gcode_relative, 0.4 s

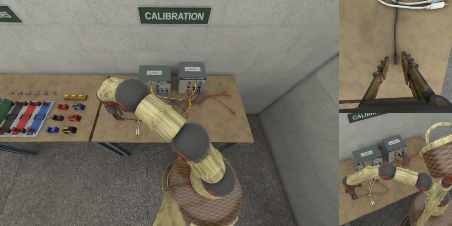R 508 518 51, 0 0 -100, -99 13 0, 34. Base. Camera 41 193 924, 46 -5 -88, -10 -100 1

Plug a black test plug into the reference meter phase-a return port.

G91 G1 X0.3 Y-1.1 Z-27.6 A0.0 B0.0 C0.0 S20.2
